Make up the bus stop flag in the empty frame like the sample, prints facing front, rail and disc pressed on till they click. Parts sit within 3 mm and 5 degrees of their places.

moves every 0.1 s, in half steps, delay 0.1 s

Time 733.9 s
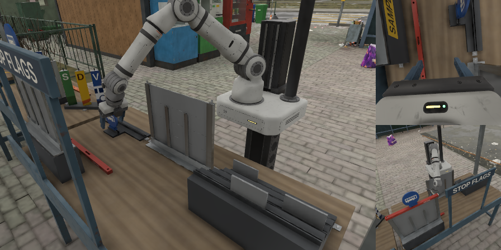C529 R409630487470591529570500572080e492514494

R417572508
R417572508502498501500
R418570507501496503500
R420568507
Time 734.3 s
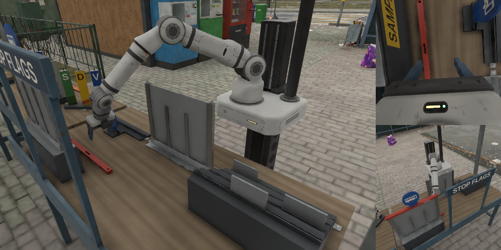C529 R392646489470591529568499573080e480535494

R424564507499498502500
R440550505
R460534504
R480514503
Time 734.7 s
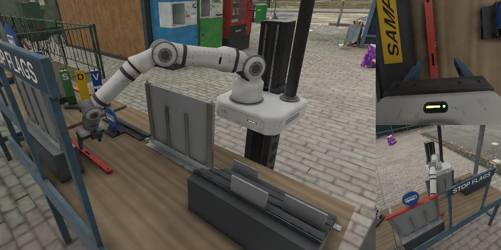C529 R380656490469591529568500573080e474551495

R493504502
hold
hold
R501512498
